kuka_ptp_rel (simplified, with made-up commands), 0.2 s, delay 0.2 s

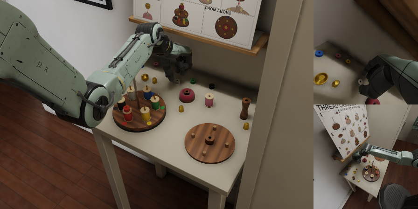R joints -23 19 72 -14 -57 19, 671 215 48, 0 -6 -100, 99 12 -1, 31, tips 19 31 149, 31 81 150, 8 81 150, -13 49 79. Torso joints 787. Camera 41 -454 800, 44 56 -70, 74 -67 -8

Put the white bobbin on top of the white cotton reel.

PTP_REL {A1 -0.01, A2 0.10, A3 -0.21, A4 -0.02, A5 0.07, A6 0.03}
GRIP(30.5)
